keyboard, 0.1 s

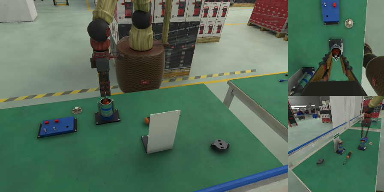R -164 501 703, 0 100 0, -27 0 96, 28. Base. Camera 677, 3 60 80, 100 -4 0

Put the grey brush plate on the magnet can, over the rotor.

> d16 r13 s2 z40
